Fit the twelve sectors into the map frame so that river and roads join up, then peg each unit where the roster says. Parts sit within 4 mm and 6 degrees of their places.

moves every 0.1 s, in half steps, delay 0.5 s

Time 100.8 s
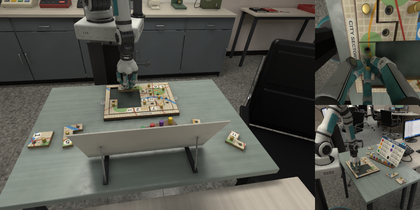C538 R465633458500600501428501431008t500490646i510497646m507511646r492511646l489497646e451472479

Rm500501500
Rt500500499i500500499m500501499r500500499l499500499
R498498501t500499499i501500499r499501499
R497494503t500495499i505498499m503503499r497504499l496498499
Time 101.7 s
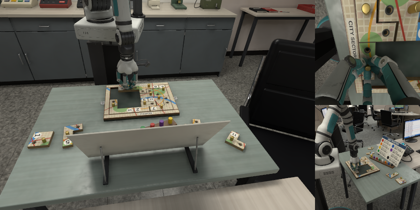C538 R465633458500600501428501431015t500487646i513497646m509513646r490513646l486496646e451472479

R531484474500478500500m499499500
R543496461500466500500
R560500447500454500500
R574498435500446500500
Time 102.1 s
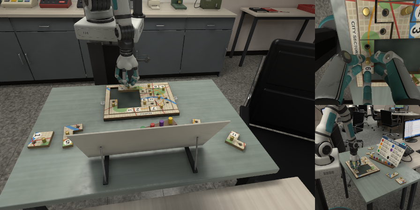C538 R466626458501600501429501429032t500477647i522493647m514520646r485520647l478493647e446467486

R584498426500438500500
R592498423500432500500
R593498421499430498500
R593498421499430498500
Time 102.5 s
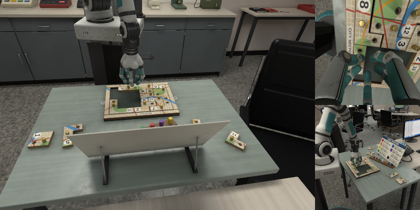C538 R475624450500600501448501415031t500477647i522493647m514519646r486519646l478493647e450469484

R592498420499430498500
R592498420499432498500
R592498420499432498500
R593498421499430498500
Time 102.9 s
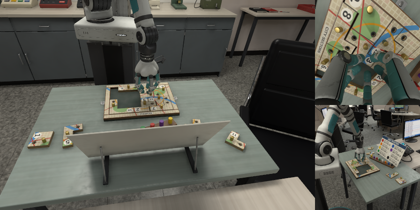C538 R495624433499600501494501400031t500477647i522493647m514519646r486519646l478493647e459477478

R593498421499430498500
R592496423499432498500
R583496428499438498500
R572498437497446497500
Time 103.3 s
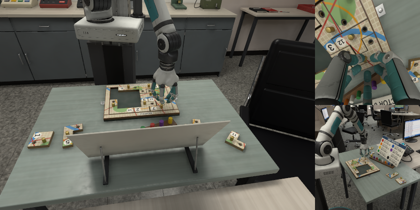C538 R515624416499600501544501410031t500477647i522493647m514519646r486519646l478493647e468489470

R555504451497458497500
R540512466499468498500
R523516481499480498500
R512516490499490498500
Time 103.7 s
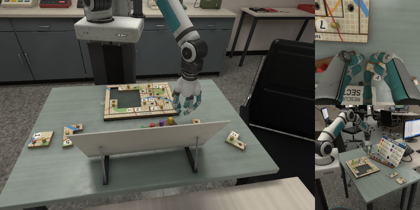C538 R535624399499600501582501442031t500477647i522493647m514519646r486519646l478493647e477507463

R503508497
hold
hold
hold
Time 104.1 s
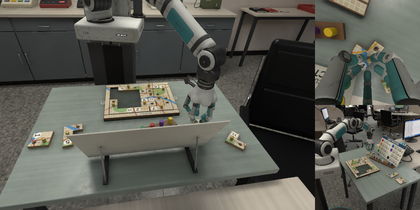C538 R544627391499600500594501465031t500477647i522493647m514519646r486519646l478493647e481522459

hold
R498514501t500504500i496501500m498498500r502498500l504501500
R498528501t500506500i495502500m498496500r502496500l505501500
R498532504i495502500m498496500r502496500l505501500
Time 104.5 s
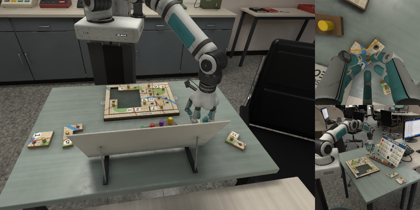C538 R545628390500600500594500466031t500477647i522493647m514519646r486519646l478493647e481524459

R500524503t500506500i495502500m497496500r503496500l506502500
R497512503t500506500i495502500m497496500r503496500l505502500
R497504503t500506500i494502500m497496500r503496500l506502500
Rt500506499i494502499m497496500r503496500l506502499
Rt500506499i494502499m497496500r503496500l506502499
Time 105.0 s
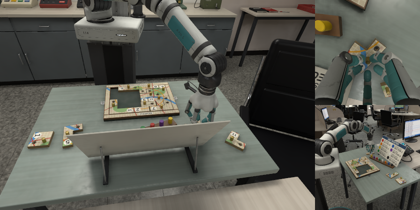C538 R545633390500600500594500466023t500482647i518494647m512516646r488516646l482494647e482528458

Rt500501499i498500499m499499500r502498500
Rt500506496i491503495m495493495r505493495l509502495
Rt500512492i483505489m490487489r510487489l517505489
Rt500516490i478507485m487482485r513482485l522507484
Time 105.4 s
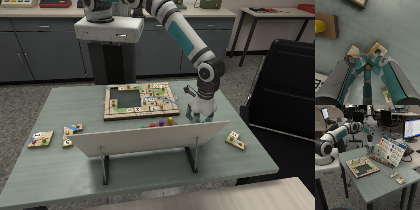C538 R545635390500600500594500466013t500488647i513496647m509513647r491512647l487496647e482529458

Rr512484486l521506485
Rm488484487r512484487
Ri480507486
hold
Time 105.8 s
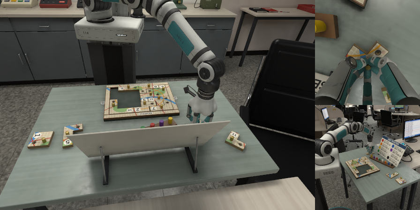C538 R545635390500600500594500466009t500489646i511496647m508511646r492510646l489497647e482529458

R497486503
R498468501
R494452505500504500500
R486446509500510500500
R473452518500522500500
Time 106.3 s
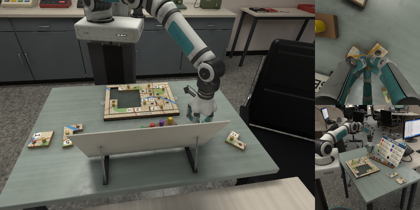C538 R545635390500600500594500466008t500490646i511497646m508511646r492510646l490497647e482529458

R455464527500538500500
R436476539500552500500
R421486546500566500500
R414494549500572500500
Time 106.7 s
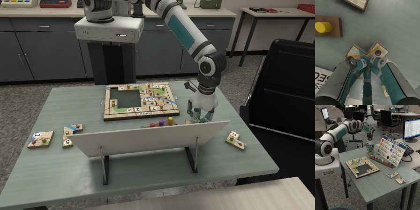C538 R544627391500600500593500463008t500490646i511497646m508511646r492510646l490497647e481521459

R412498551500574500500
R413498552501576502500
R413498552503576500500
R412498551500574500500t500514492l521504485
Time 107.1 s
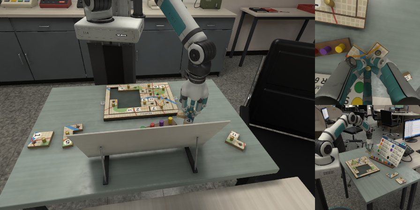C538 R532622398500600499573499432008t500490646i511497646m508511646r492510646l490497647e474504463

R410496552500574500500
R412496554501574502500
R412498551501576502500
R413498552500576500500
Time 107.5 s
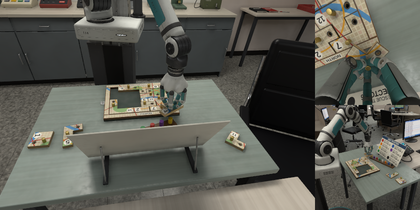C538 R513622409500600500526500403008t500490646i511497646m508511646r492510646l490497647e466490467

R413498552500574500500
R412498551500574500500
R412498551501576502500
R412498551501576502500
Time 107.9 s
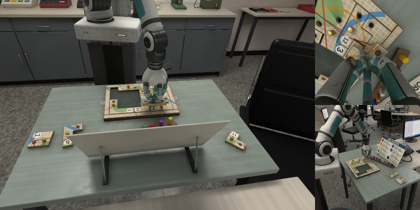C538 R494622419500600500471500404008t500490646i511497646m508510646r492510646l490497646e457480472

R413498552500574500500
R413498552500572500500
R416498550501572502500
R427502543501562502500
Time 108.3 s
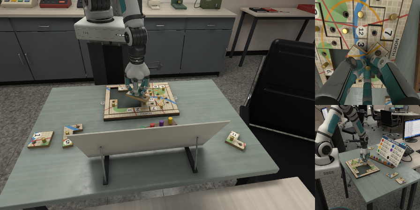C538 R476622430500600500424500435008t500490646i511497646m508510646r492510646l490497646e448473477

R443510535500548500500
R460520524500534500500
R478530514501520502500
R488528508
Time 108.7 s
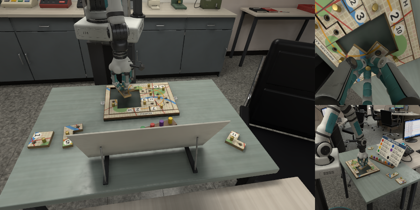C538 R457622440500600500401500484008t500490646i511497646m508510646r492510646l490497646e440468481

R495514504498502501500
hold
hold
hold
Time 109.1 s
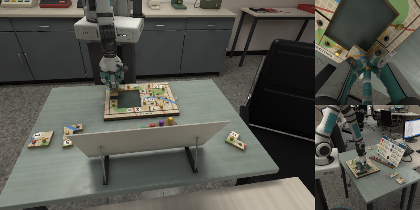C538 R448627446500600500401500511008t500490646i511497646m508510646r492510646l490497646e437469479

R503502500499498496500
R504504499498498494500
hold
R498500501
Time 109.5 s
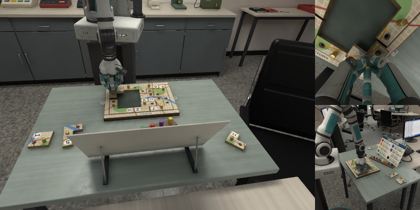C538 R448629446500600500401500512008t500490646i511497646m508510646r492510646l490497646e437470477

R498506501
R498514501
R498514501
R500512503
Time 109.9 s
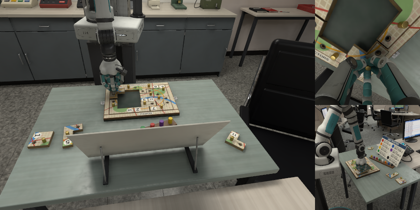C538 R449629446502600499401502511008t500490646i511497646m508510646r492510646l490497646e437470476

R497508503
R495504504
R495500504
R495498504m487484487r513485487l521503485
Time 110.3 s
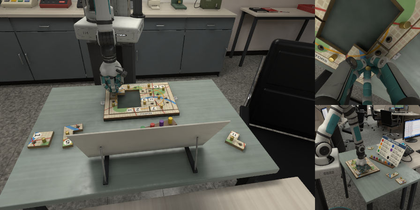C538 R449632445502600499401502512008t500490646i511497646m508510646r492510646l490497646e438472474

hold
hold
R498500501t500511494i485506490m490488491r510489491l516503490
R498502501t500504498i495502497m497496497r503496497l506501497
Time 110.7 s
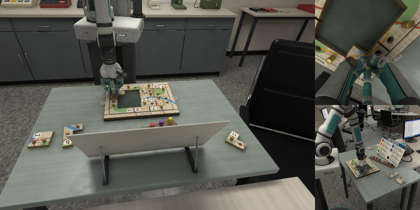C538 R448633446502600499401502511008t500490646i511497646m508510646r492510646l490497646e438473473

Rt500499500i501500500m501500500r499500500l499500500
hold
R497498503t500499500m500501500r500501500
Ri501500499m500501499l500500499
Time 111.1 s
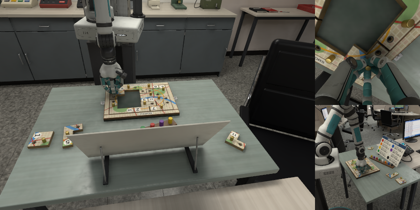C538 R448633446502600499401502511008t500490646i511497647m508511646r492510646l490497646e438473473

R498494501t500497499i502499499m501503499r499502499l498499499
R498488501t500492499i507498499m504506499r496506499l493497499
R500470503t500488499i510497500m506508501r494508500l490496500
R498454501t500491500i508497501m504506501r495507501l492497501
R496456495500494500500t500496501m502502501r498503501
R491470486500486500500
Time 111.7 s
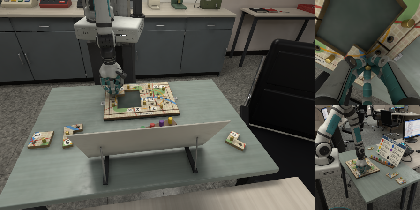C538 R448633446502600499401502511013t500487647i513496646m509513646r491512646l487496646e438473473

R482484473500474500500
R475494464500464500500
R468500456500454500500
R467500449500448500500
